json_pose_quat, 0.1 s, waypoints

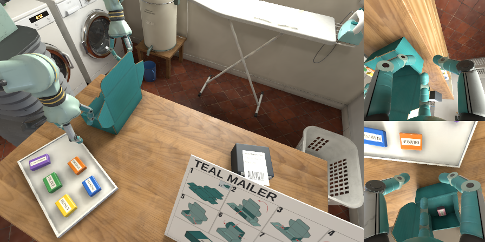R 524 -235 945, 0 0 -100, -52 86 0, 64, tips 0 -40 147, 34 20 147, -35 20 147. L 545 163 951, 17 -33 -93, 17 94 -30, 39, tips 0 27 147, 23 -14 146, -24 -13 146. Base. Camera 894 -504 1466, -6 58 -81, 98 17 5
{"right": {"position": [0.524, -0.235, 0.945], "rotation": [0.000, 0.269, -0.963, -0.001], "gripper": 0.064, "thumb": [0.000, -0.040, 0.147], "index": [0.034, 0.020, 0.147], "middle": [-0.035, 0.020, 0.147]}, "left": {"position": [0.545, 0.163, 0.951], "rotation": [0.096, 0.072, 0.980, -0.161], "gripper": 0.039, "thumb": [0.000, 0.027, 0.147], "index": [0.023, -0.014, 0.146], "middle": [-0.024, -0.013, 0.146]}, "base": [0.000, 0.000, 0.000]}

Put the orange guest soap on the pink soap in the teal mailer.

{"right": {"position": [0.524, -0.302, 0.916], "rotation": [0.000, 0.403, -0.915, 0.000], "index": [0.035, 0.020, 0.147], "middle": [-0.034, 0.019, 0.147]}, "left": {"rotation": [0.097, 0.072, 0.980, -0.161], "thumb": [0.000, 0.028, 0.146], "index": [0.024, -0.014, 0.146], "middle": [-0.023, -0.013, 0.146]}, "base": [0.000, -0.001, 0.001]}
